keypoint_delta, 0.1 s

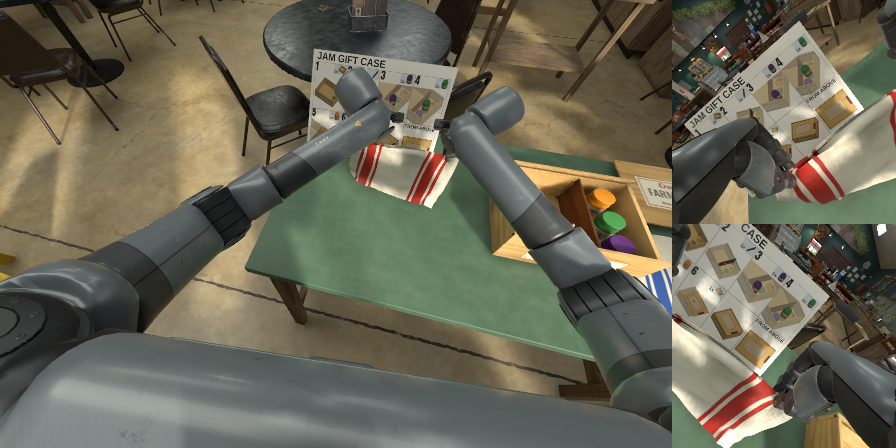R 298 501 530, 1 100 -2, 23 1 97, 0, tips 16 38 124, 24 52 125, 6 51 125, -14 43 56. L 80 497 582, -1 100 0, -24 0 -97, 0, tips 16 -34 125, 24 -50 125, 6 -48 125, -14 -43 56. Base. Head 8 58. Camera 666, 0 85 53, 100 0 0

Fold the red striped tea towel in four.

R503492511501500500501500500t506534483i499481491m500483490r500500500 L502492512499500501499500501t505461482i499519491m500517489r500501500 E500500
